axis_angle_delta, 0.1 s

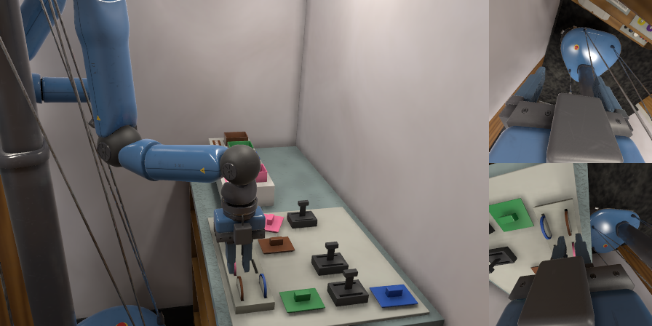R 254 -493 79, 0 0 -100, -97 25 0, 20. L 165 209 64, 0 0 -100, 0 -100 0, 94. Base. Camera -62 -1143 617, 41 82 -40, 90 -44 2

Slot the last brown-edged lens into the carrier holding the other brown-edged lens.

right position: 0.0 0.0 -0.8; rotation: -0.04 -0.03 1.00 0.3
left position: 0.0 0.0 0.0
